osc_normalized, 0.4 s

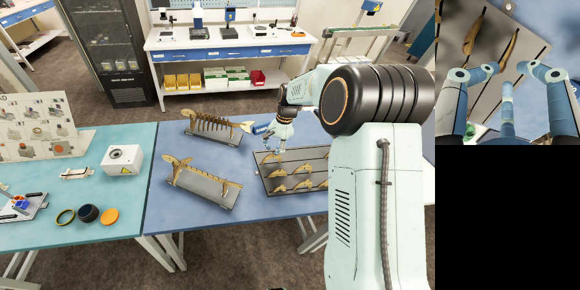R 533 -116 88, -4 1 -100, 100 -3 -4, 29, tips 0 -21 147, 20 12 146, -20 12 146. Base. Camera 52 199 662, 68 -10 -73, -14 -99 0

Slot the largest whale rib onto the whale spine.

[0.011, -0.001, -0.043, 0.000, 0.000, 0.000, 0.78, 0.000, 0.038, 0.000, -0.025, -0.014, 0.000, 0.024, -0.013, 0.000, 0.000, 0.000, 0.000]
